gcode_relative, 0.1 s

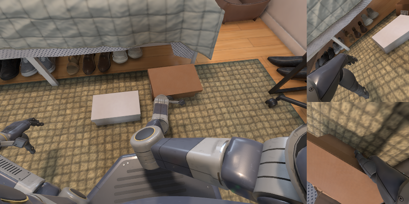R 627 -152 139, 98 -19 -10, -11 -4 -99, 0, tips 65 96 79, 23 48 61, 5 46 57, -12 43 52, -29 45 53. L 365 446 262, 0 0 -100, -100 0 0, 96, tips 15 12 123, 21 -106 124, 4 -106 125, -13 -107 122, -28 -104 102. Camera 100 -8 867, 52 -7 -85, -14 -99 0

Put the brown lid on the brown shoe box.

T1 G91 G1 X1.2 Y-0.6 Z-2.6 A0.0 B-0.1 C-0.9 S0.0
